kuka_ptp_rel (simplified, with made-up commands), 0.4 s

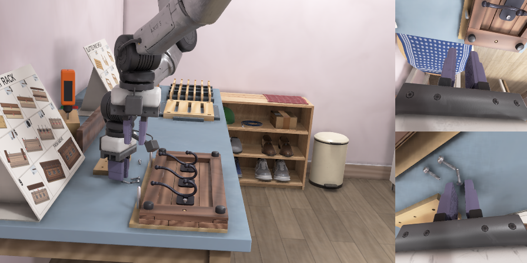R joints -14 -5 -59 68 -16 -66 84, 83 84 22, 0 0 -100, 33 94 0, 15. L joints -51 49 -29 127 3 -61 143, 20 290 179, 0 0 -100, -100 0 0, 18. Torso joints 762. Base. Camera -96 1296 462, -1 -97 -25, -100 0 6

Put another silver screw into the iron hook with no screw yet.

R: PTP_REL {A1 0.58, A2 -0.75, A3 0.19, A4 -3.01, A5 -0.13, A6 2.04, A7 0.44}
